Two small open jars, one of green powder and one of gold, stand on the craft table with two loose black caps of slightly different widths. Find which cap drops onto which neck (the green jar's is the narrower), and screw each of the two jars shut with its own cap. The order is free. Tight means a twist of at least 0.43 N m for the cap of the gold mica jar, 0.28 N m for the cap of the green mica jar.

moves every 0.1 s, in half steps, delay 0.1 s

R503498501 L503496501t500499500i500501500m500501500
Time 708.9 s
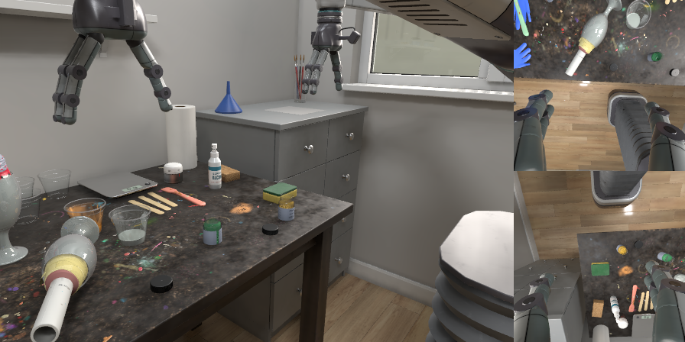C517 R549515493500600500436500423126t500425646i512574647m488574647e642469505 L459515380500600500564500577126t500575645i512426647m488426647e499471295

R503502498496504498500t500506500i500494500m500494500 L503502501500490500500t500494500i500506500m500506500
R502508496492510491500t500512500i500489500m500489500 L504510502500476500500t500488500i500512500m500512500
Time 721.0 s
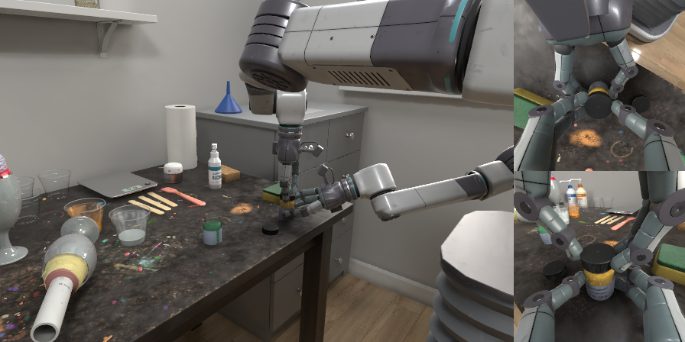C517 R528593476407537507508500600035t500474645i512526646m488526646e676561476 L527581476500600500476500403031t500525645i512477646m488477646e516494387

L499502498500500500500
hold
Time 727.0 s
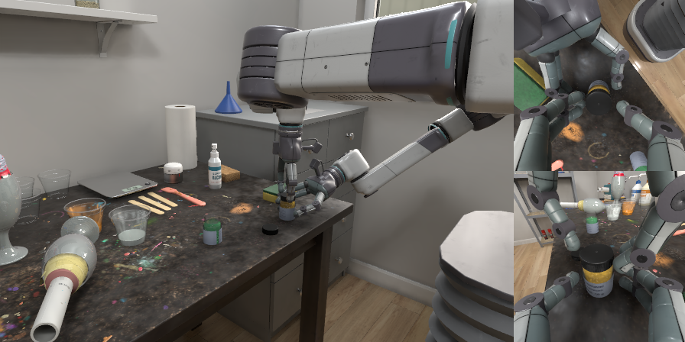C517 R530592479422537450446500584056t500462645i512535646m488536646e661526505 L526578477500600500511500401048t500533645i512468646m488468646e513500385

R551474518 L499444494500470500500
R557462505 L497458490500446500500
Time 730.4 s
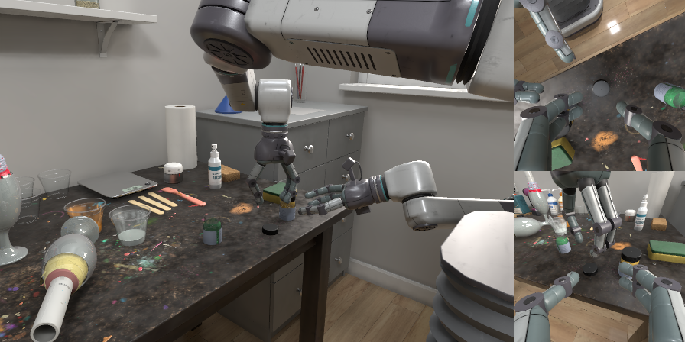C517 R538580454413537533536500593056t500462645i512536647m488536646e680574448 L516579457500600500411500454048t500533645i512468646m488468646e502486370

L499506494500486500500
hold
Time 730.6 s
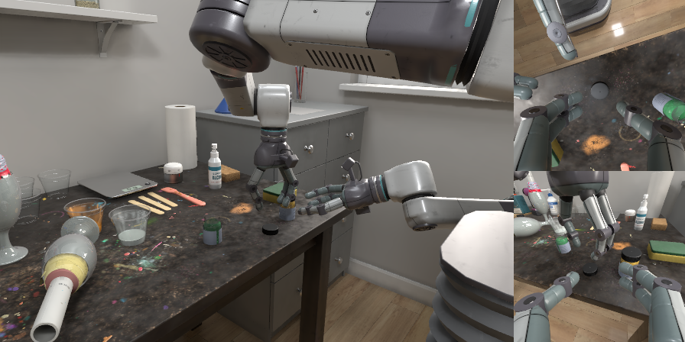C517 R538580454413537533536500593056t500462645i512536647m488536646e680574448 L515580456500600500414500449048t500533645i512468646m488468646e502487370

hold
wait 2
R499498498 L502498499
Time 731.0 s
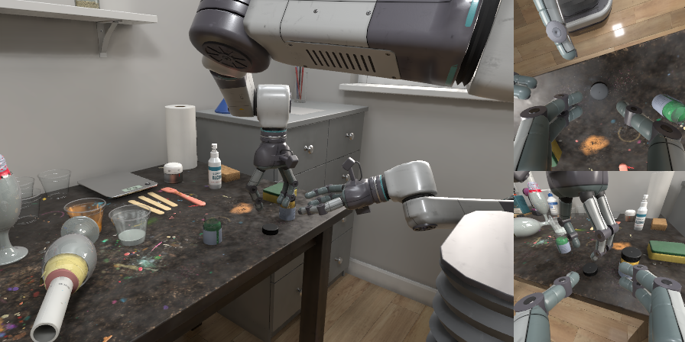C517 R538580454413537533536500593056t500462645i512536647m488536646e680574448 L515580456500600500414500449048t500533645i512468646m488468646e502487369

hold
hold
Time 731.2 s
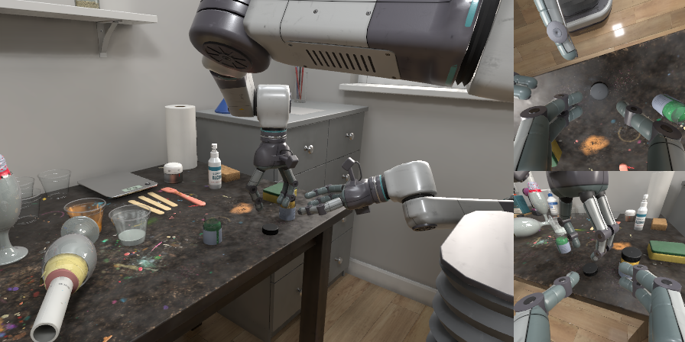C517 R537580454413537533536500593056t500462645i512536647m488536646e680574448 L515580456500600500414500449048t500533645i512468646m488468646e502487369

L502496499
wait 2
L501510497t500499500i500501500
L499526498t500495500i500504500m500503500
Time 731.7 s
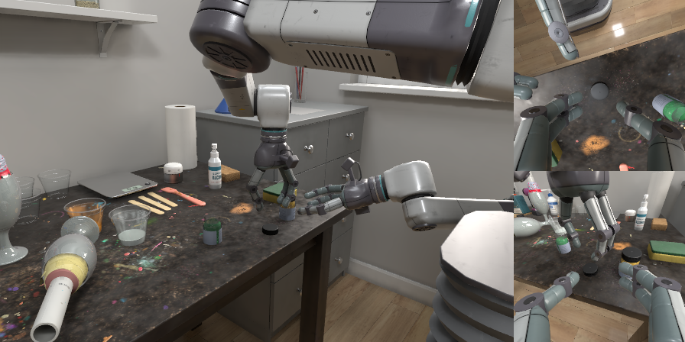C517 R537580454413537533536500593056t500462645i512536647m488536646e680575448 L516580456500600500414500449048t500533645i512468646m488468646e502487370

L498544497t500498500i500501500m500501500
L498550497t500495499i500504499m500504500
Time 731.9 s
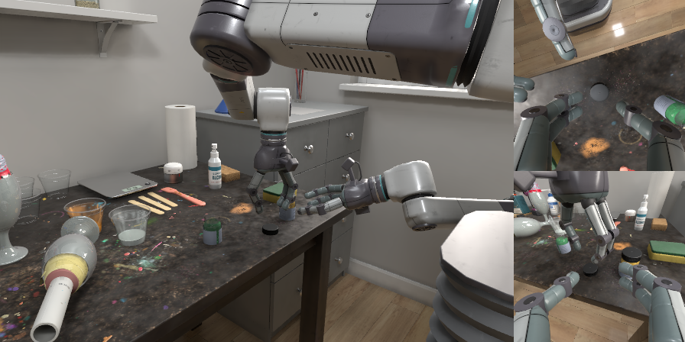C517 R537580454413537533536500593056t500462645i512536647m488536646e680575448 L515584456500600500414500449044t500531645i512470646m488469646e502490370

L498548497t500502500i500499500m500500501
L499536498
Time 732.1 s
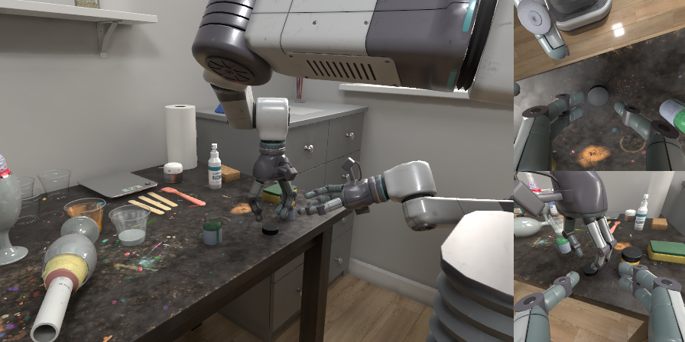C517 R537580454413537533536500593056t500462645i512536647m488536646e680575448 L515590456500600500414500449041t500529645i512471646m488470646e503493371

R501498497 L501526497
L502516499m500499500
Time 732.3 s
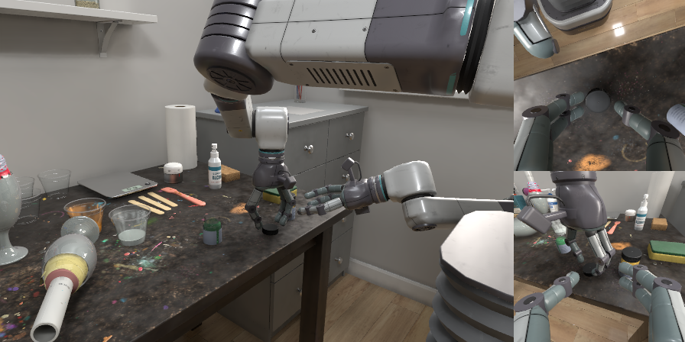C517 R537580454413537533536500593056t500462645i512536647m488536646e680575448 L515593456500600500414500449044t500531645i512470646m488470647e503494372

L502506499
Lt500498500i500502500m500504499
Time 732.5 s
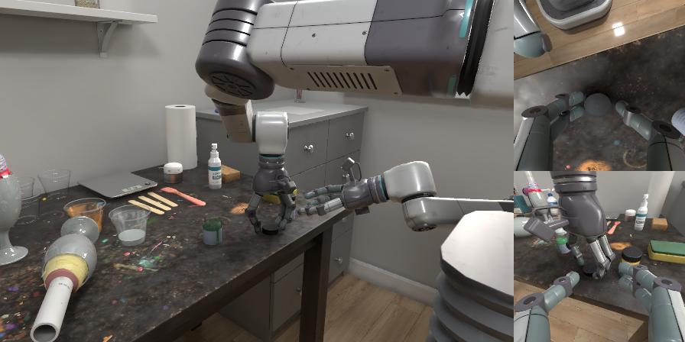C517 R537581454413537533536500593056t500462645i512536647m488536646e680575448 L515595456500600500414500449045t500532645i512470646m488469647e503495372

Lt500496500i500505500m500506499
Lm500505500
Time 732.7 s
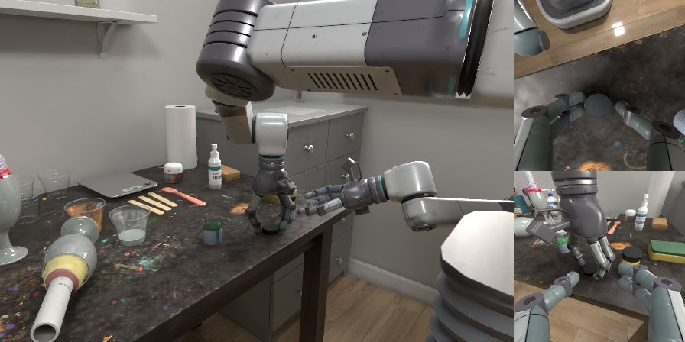C517 R537581454413537533536500593056t500462645i512536647m488536646e680575448 L515595456500600500414500449044t500531645i512470646m488471647e503496372

Lt500496500i500505500m500504500
Lt500496500i500505500m500504500
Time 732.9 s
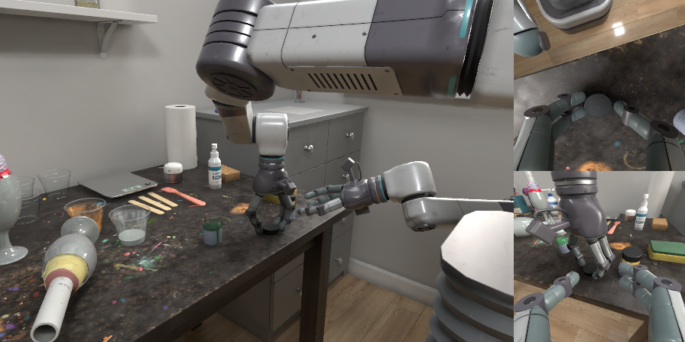C517 R537581454413537533536500593056t500462645i512536647m488536646e680575448 L515595456500600500414500449038t500529645i512474646m488474646e503496372

Lt500496500i500505500m500505500
Lt500501500i500500501
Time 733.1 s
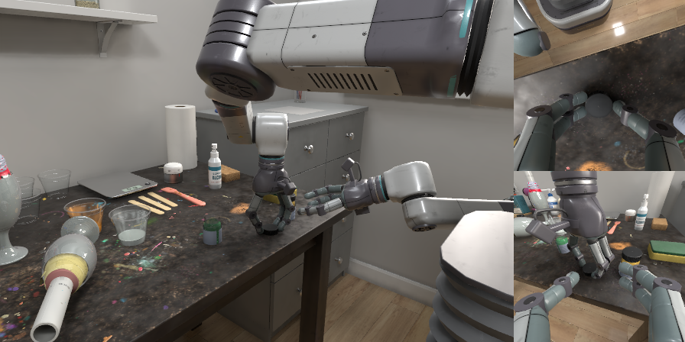C517 R537581454413537533536500593056t500462645i512536647m488536646e680575448 L515595456500600500414500449034t500527645i512476647m488476647e503496372

Lt500495499i500503499m500503499
Lt500489497i500508498m500506498
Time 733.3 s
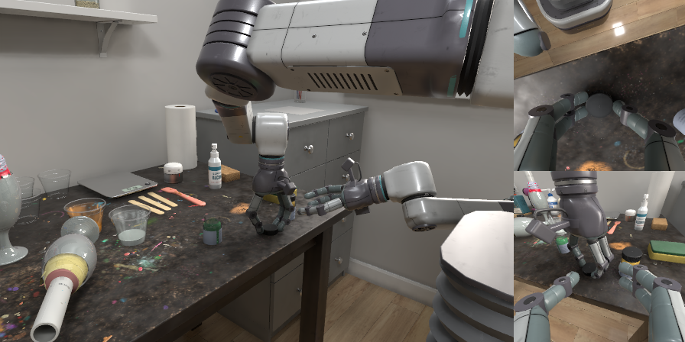C517 R537581454413537533536500593056t500462645i512536647m488536646e680575448 L515595456500600500414500449034t500528645i512476647m488477647e503495372

Lt500486496i500510497m500508497
Lt500490497i500507498m500506498
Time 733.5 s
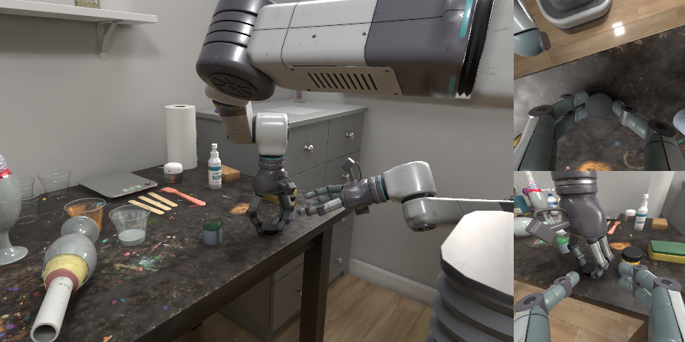C517 R537581454413537533536500593056t500462645i512536647m488536646e680575448 L515595456500600500414500449032t500526645i512477647m488477646e503495372

L501492497t500489497i500509498m500508498
L501484497
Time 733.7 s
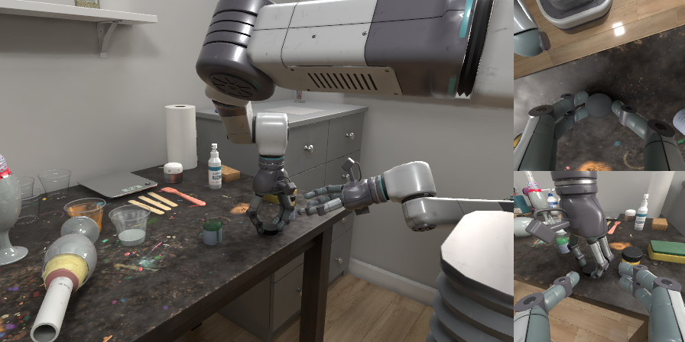C517 R537581454413537533536500593056t500462645i512536647m488536646e680575448 L515595456500600500414500449031t500525645i512477647m488477646e503495372

L498464497
R499498498 L493442497i500509497
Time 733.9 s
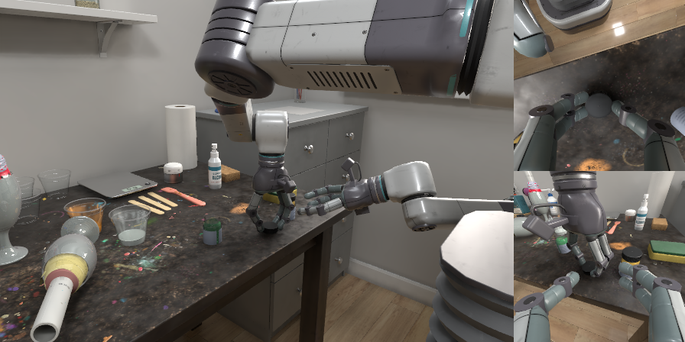C517 R537581454413537533536500593056t500462645i512536647m488536646e680575448 L515592456500600500414500449031t500525645i512477647m488477646e503494371

R488498491 L487420494500498500500t500488497m500509498
R470500481 L479410489500494500500i500510497
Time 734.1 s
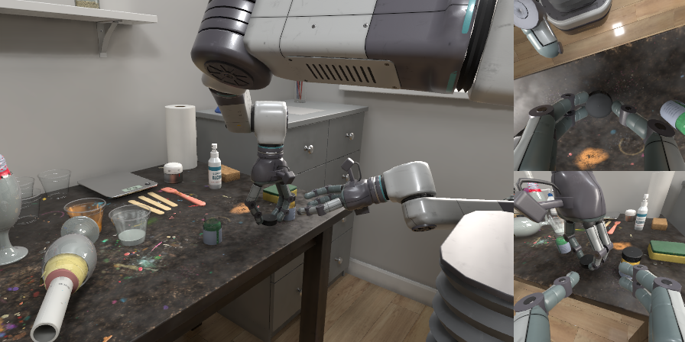C517 R536581454413537533536500593056t500462645i512536647m488536646e679575447 L513584456500600500414500448031t500526645i512477646m488477646e502490369

R443504467e433520482 L459418483500480500500t500487496
R420508457e412522474 L441436475500464500500
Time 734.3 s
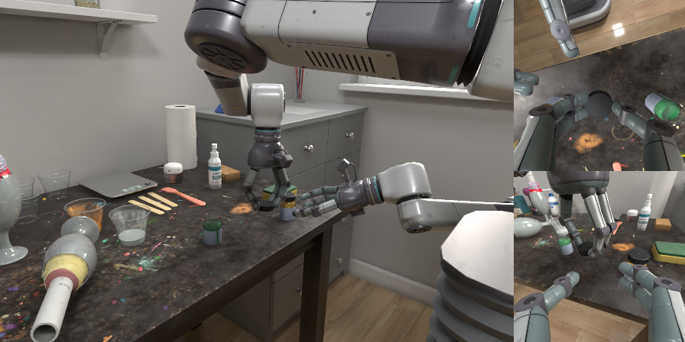C517 R531581451413537533536500593056t500462645i512536647m488536646e673577445 L509575454500600500418500443031t500525645i512477646m488477646e500485366

R407510451e399518465 L419456467500446500500m500510497
R402508447e397512462 L406468464500434500500
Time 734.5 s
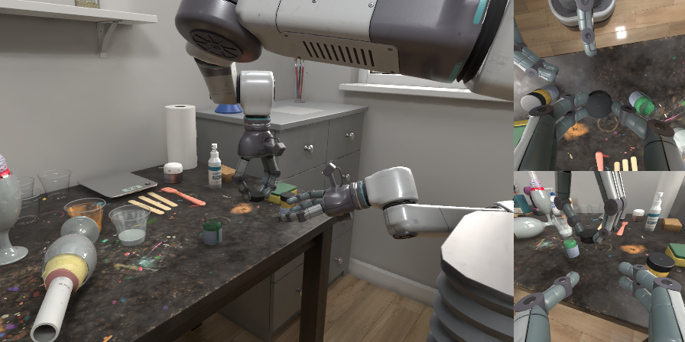C517 R521583446414537534536500593056t500462645i512536647m488536646e663579441 L501571451500600500429500430031t500525645i512477646m488477646e498483361

R404508446e397504462 L402476461500430500500t500486496i500511497
R414508451e408498464 L410480463500436500500
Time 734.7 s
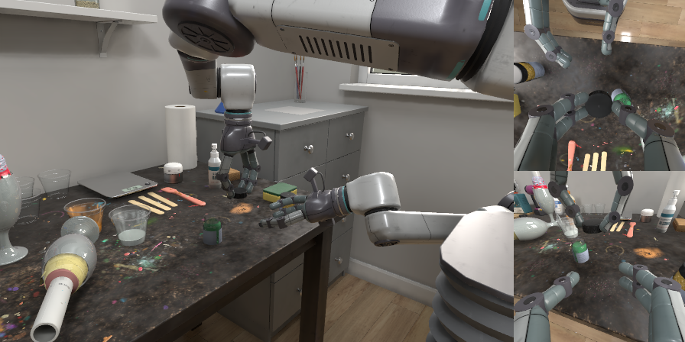C517 R510584441414537534536500593056t500462645i512536647m488536646e652580437 L491568447500600500449500414031t500525645i512477646m488478646e497482357

R435506462e431496474 L434484472500450500500
R459502475 L459490483498468501500m500511497
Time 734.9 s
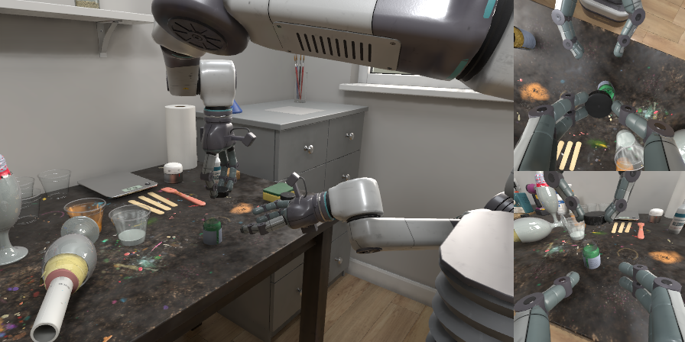C517 R502585436414537534536500593056t500462645i512536647m488536646e645579434 L483567444501600501467501406031t500525645i512477646m488478646e496481354

R482500490 L483494491498484501500t500485495
Li500512497
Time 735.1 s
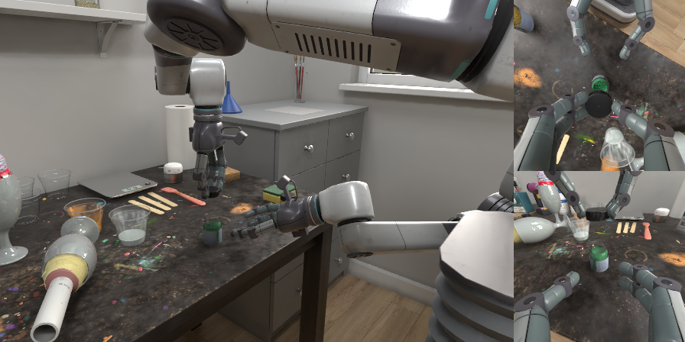C517 R500585435414537534536500593056t500462645i512536647m488536646e643579433 L480567443500600500473500404031t500525645i512477646m488478646e495482354

hold
R503496501
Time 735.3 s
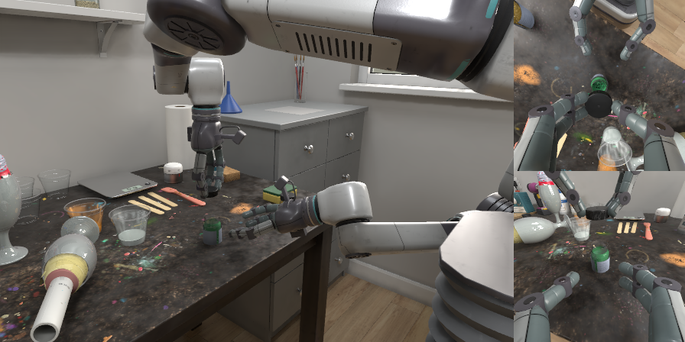C517 R500585435413537534536500593056t500462645i512536647m488536646e642579433 L480566443500600500474500403031t500525645i512477647m488478646e495481354

hold
hold
R503496501 L504498502
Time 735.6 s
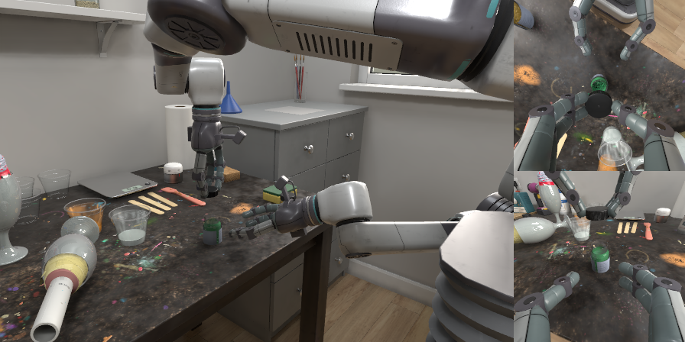C517 R500585435413537533536500593056t500462645i512536647m488536646e642579433 L480566443500600500474500403031t500525645i512477647m488478646e495481354

R504496502
R504496502
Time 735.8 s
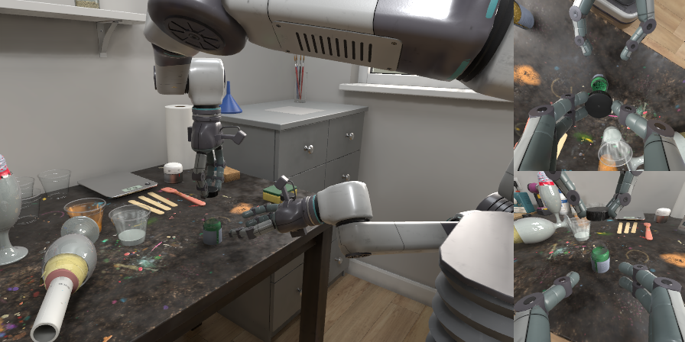C517 R500585435413537533536500593056t500462645i512536647m488536646e642579433 L480567443500600500474500403031t500525645i512477647m488478646e495482354

hold
hold
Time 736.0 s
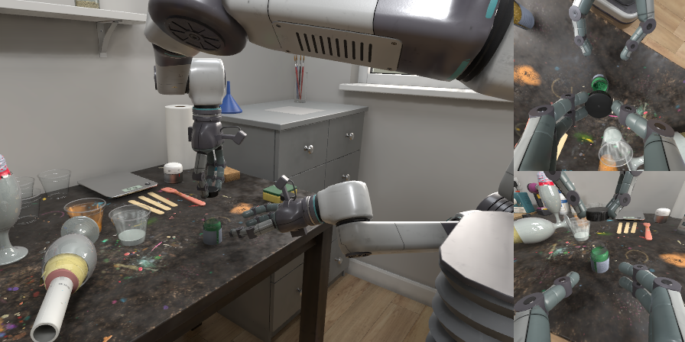C517 R500585435413537533536500593056t500462645i512536647m488536646e642579433 L480567443500600500474500403031t500525645i512477647m488478646e495482354

hold
R487506506t500502500i500498500m500499500 L507510496
R471518513t500506499i500495499m500496499 L510526494
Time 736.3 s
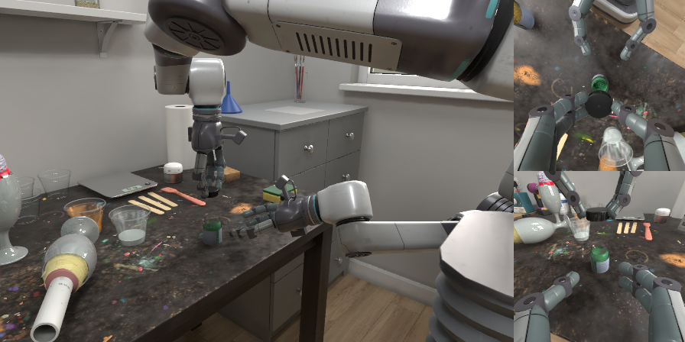C517 R500585435413537533536500593056t500462645i512536647m488536646e642579433 L480567443500600500474500403031t500525645i512477647m488478646e495482354

R453526519t500502500i500498500m500499500 L509540495
R445528521t500499500i500501500e449486508 L505544497e502518511
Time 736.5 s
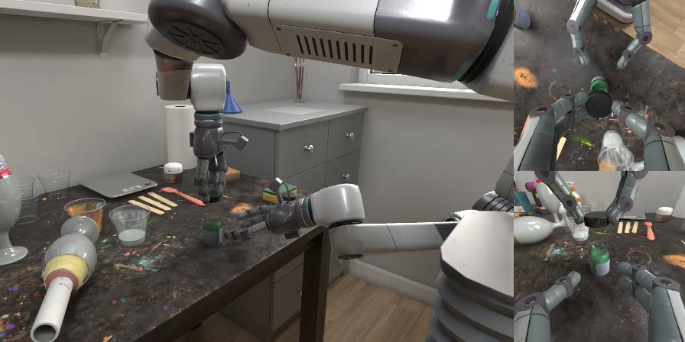C517 R496588437414537534536500593051t500466645i512533646m488534646e640579433 L481571442500600500474500403031t500525645i512477647m488478646e495483354

R450518518e450484509 L504534500
R459510518e456484508 L504522500
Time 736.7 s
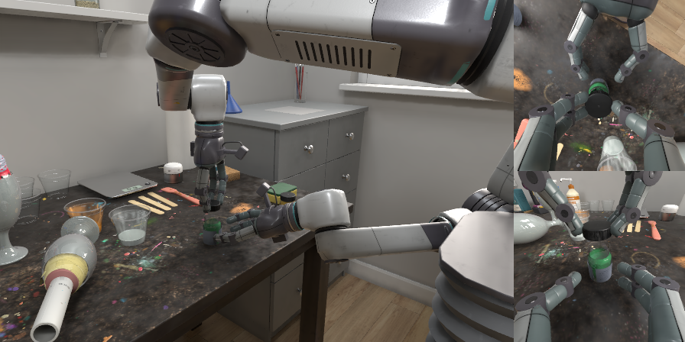C517 R488591440414537534536500593053t500464645i512534647m488535646e632577434 L481576442500600500474500403031t500525645i512477647m488478646e495485355

R471502513 L504508500
R478500511
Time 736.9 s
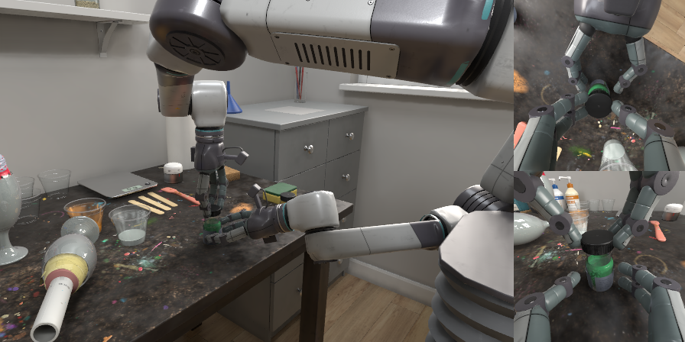C517 R485592441414537534536500593054t500464645i512534647m488535646e630576434 L481578442500600500474500403031t500525645i512477647m488478646e495485355

R489498505
R498498501
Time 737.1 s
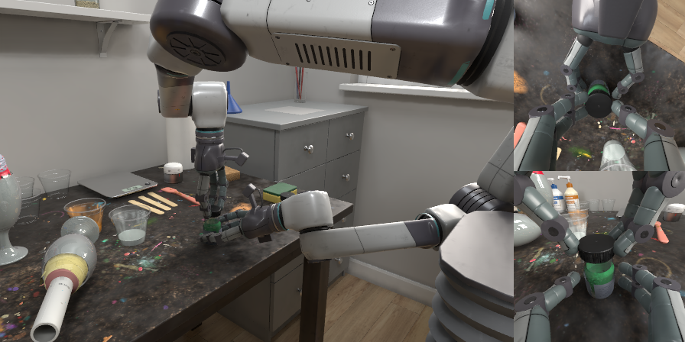C517 R483592442413537534536500593054t500464645i512535647m488535646e628575434 L482578442500600500474500403031t500525645i512477647m488478646e495486355

hold
Rt500502500i500497500m500497500
Rt500505500i500495500m500495500
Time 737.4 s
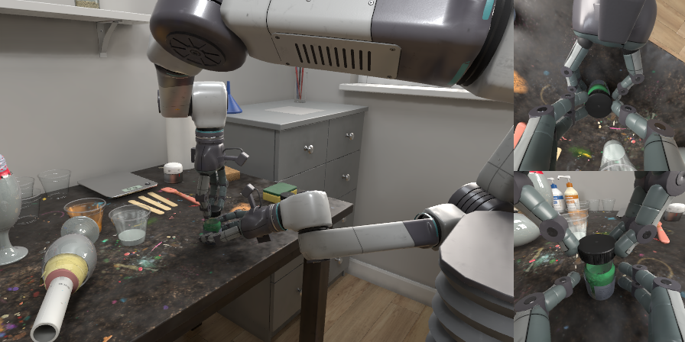C517 R483592442413537533536500593054t500464645i512535647m488535646e627575434 L482578442500600500474500403031t500525645i512477647m488478646e495486355

Ri500495500
Rt500505500i500495500m500495500
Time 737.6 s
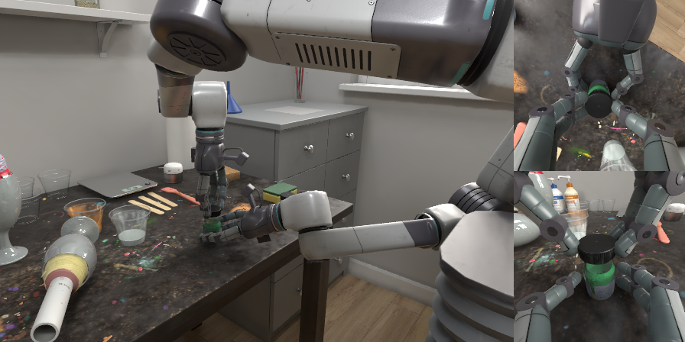C517 R483592442413537533536500593047t500467645i512531647m488531646e627575434 L482578442500600500474500403031t500525645i512477647m488478646e495486355

Rt500505500i500495500m500495500
Rt500505500i500495500m500495500
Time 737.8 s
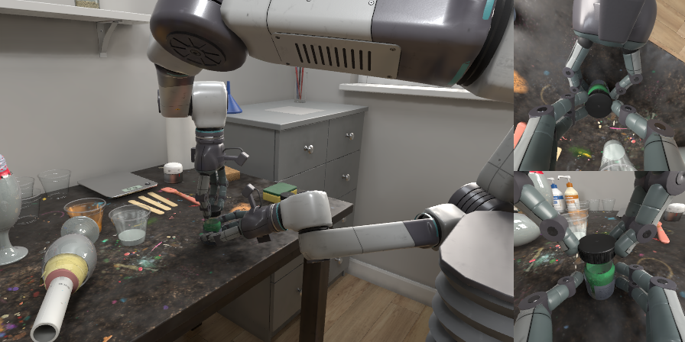C517 R483592442413537533536500593042t500470645i512528647m488529646e627575434 L481578442500600500474500403031t500525645i512477647m488478646e495486355

Rt500505500i500495500m500495500
Rt500499500i500498500m500495500
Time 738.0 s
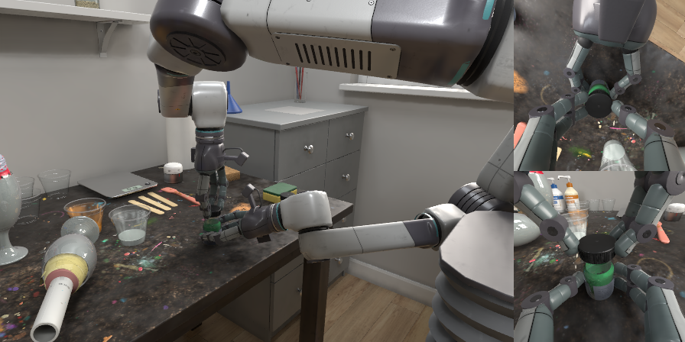C517 R483592442413537533536500593038t500472646i512526647m488526647e627575434 L482578442500600500474500403031t500525645i512477647m488478646e495486355

Rt500503499i500497499m500498499
Rt500510497i500493498m500494498
Rt500516495i500489497m500491497
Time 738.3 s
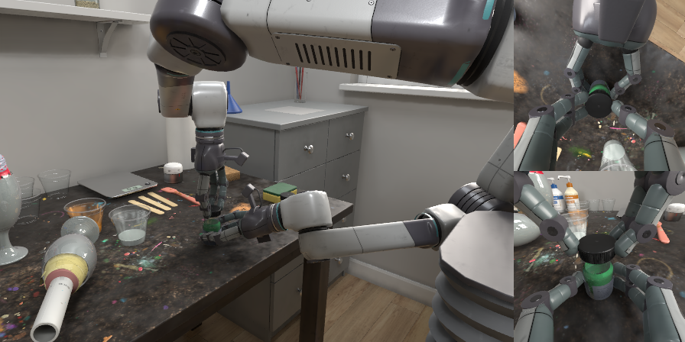C517 R483592442413537533536500593037t500471645i512526647m488526646e627575434 L482578442500600500474500403031t500525645i512477647m488478646e495486355

Rt500516495m500490497
Rt500515496i500488497m500489497
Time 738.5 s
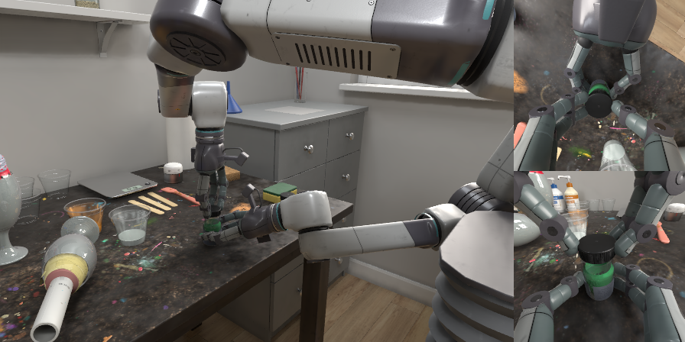C517 R483592442413537533536500593035t500473645i512525646m488525646e627575434 L481578442500600500474500403031t500525645i512477647m488478646e495486355

R503498501
R503500501
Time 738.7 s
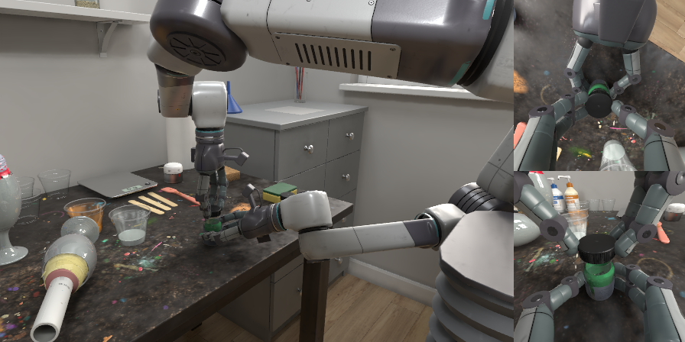C517 R483592442413537533536500593035t500474645i512525646m488525646e627575434 L482578442500600500474500403031t500525645i512477647m488478646e495486355

hold
hold
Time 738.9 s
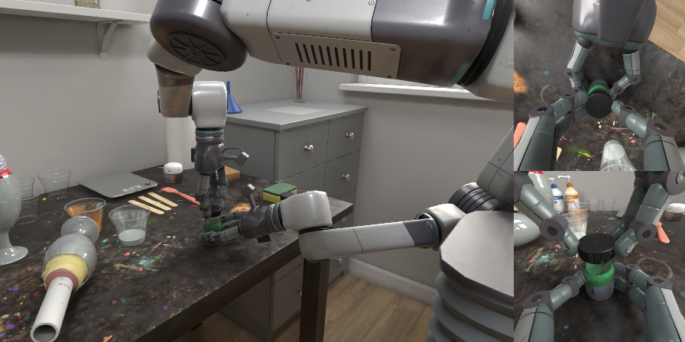C517 R483592442413537533536500593035t500473645i512525646m488525646e627575434 L482578442500600500474500403031t500525645i512477647m488478646e495486355

L503500501500498500500
L502500499500496500500
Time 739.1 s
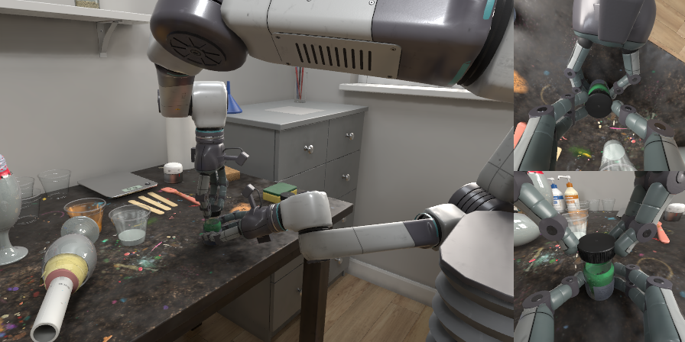C517 R483592442413537533536500593035t500473645i512525646m488525646e627575434 L482578442500600500474500403031t500525645i512477647m488478646e495486355

L503500498500494500500
L504500500500494500500
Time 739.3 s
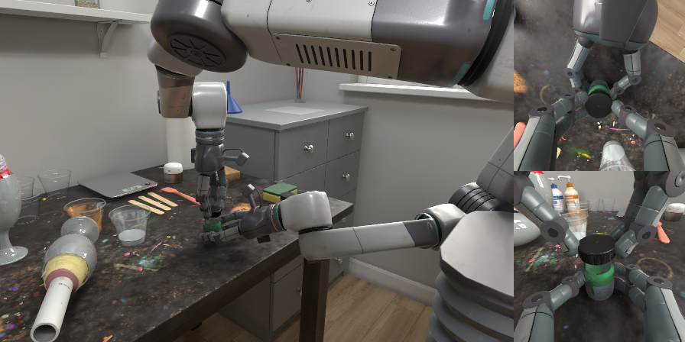C517 R483592442413537533536500593035t500473645i512525646m488525646e627575434 L481578442500600500476500403031t500525645i512477647m488478646e495486355

L503502501500488500500
L503504501500484500500
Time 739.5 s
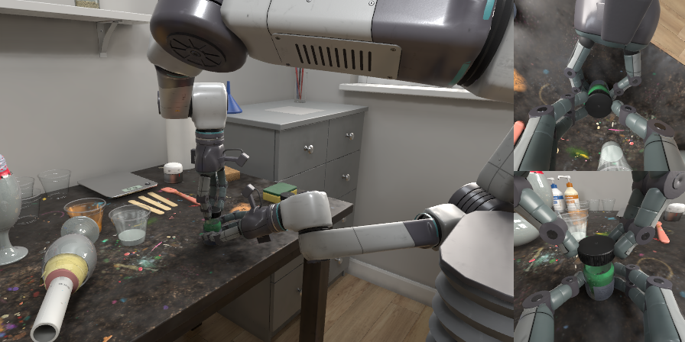C517 R483592442413537533536500593035t500474645i512525646m488525646e627575434 L482579442501600500478500402031t500525645i512477647m488478646e495486355

L502504499501480502500
L502504499501480502500
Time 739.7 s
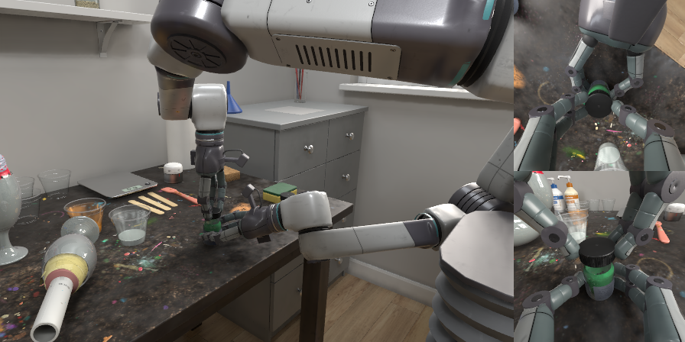C517 R483592442413537533536500593035t500474645i512525646m488525646e627575434 L482579442501600500485500401031t500525645i512477647m488478646e495486355

L502506499500478500500
L503506501500480500500
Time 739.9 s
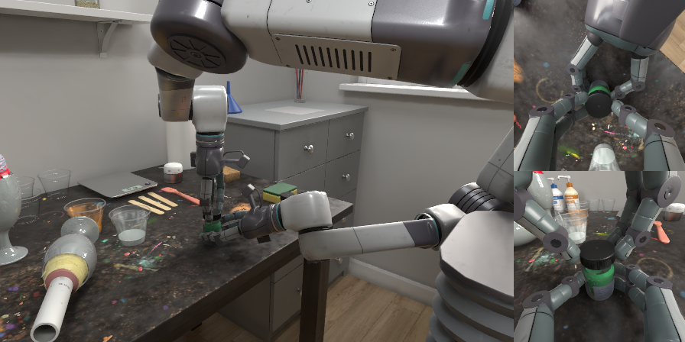C517 R483592442413537533536500593035t500474645i512525647m488525646e627575434 L482580442500600500491500400031t500525645i512477647m488478646e495486355

L503506501500482500500
L503504501500484500500
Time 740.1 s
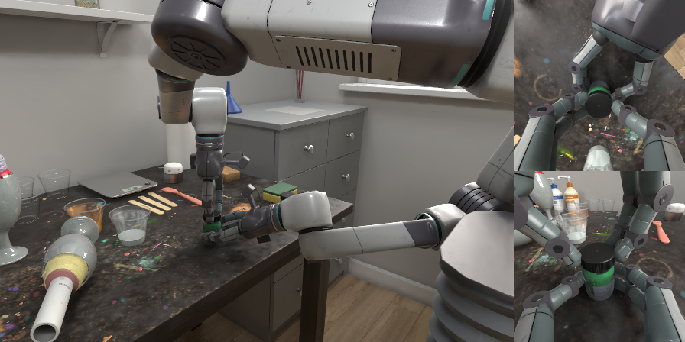C517 R483592442413537533536500593035t500474645i512525647m488525646e627575434 L482581442500600500500500400031t500525645i512477647m488478646e495487356

L502504499500490500500
hold
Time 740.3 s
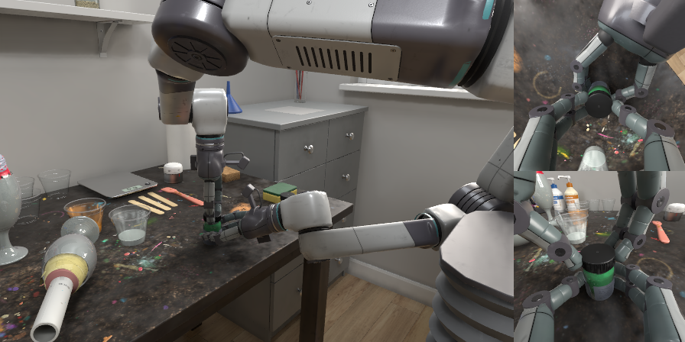C517 R483592442413537533536500593035t500474645i512525647m488525646e627575434 L482581442500600500505500400031t500525645i512477647m488478646e495487356

hold
Rt500518494i500485495m500486496 L502502499498520501500t500482493i500513496m500514495
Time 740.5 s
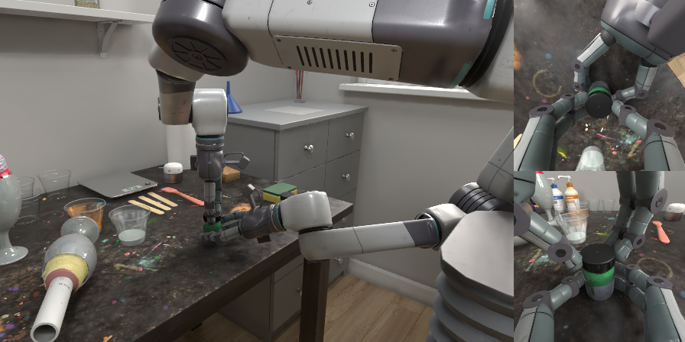C517 R483592442413537533536500593035t500474645i512525647m488525646e627575434 L482581442500600500506500400031t500525645i512477647m488478646e495487356

Rt500527489i500478492m500478493 L502502499498544501500t500472488i500521493m500521492
R503498501500496500500t500530487i500476491m500476492 L503504501500568500500t500470486i500524491m500523491
